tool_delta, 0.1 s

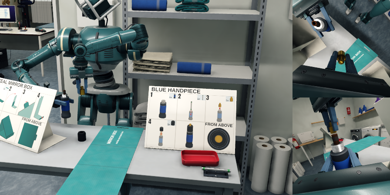R -402 598 1670, 83 0 -55, -55 0 -83, 42. L -318 523 1637, 0 100 0, 96 0 27, 25. Base. Camera 745, 0 32 95, 100 -1 0

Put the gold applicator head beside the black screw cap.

R501500500500500500490 L483520538500500481476 B500500500
